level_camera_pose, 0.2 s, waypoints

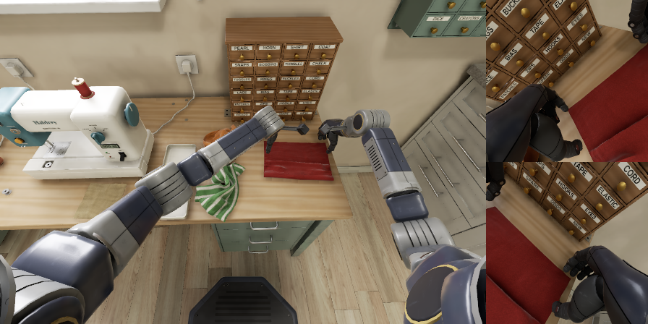R 305 615 510, 1 100 -4, -14 4 99, 52, tips 15 13 125, 21 81 125, 4 81 125, -13 81 122, -28 84 109. L 95 615 512, 0 100 -3, -14 -3 -99, 34, tips 15 -13 124, 15 -81 125, 6 -43 74, -10 -40 66, -21 -40 59. Base. Head 0 55. Camera 904, 0 82 57, 100 0 0
R576654378501600496486504599052t500500500i500500500m500500500r500500500l500500500 L524654378500600497486497401034t500500500i500500500m500500500r500500500l500500500 B500500500 E500500

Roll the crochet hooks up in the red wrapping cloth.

R577656380501600498487502599055t500499500i500501500m500501500r500501500l500501500 L524656380500600499486499401036t500502500i500498500
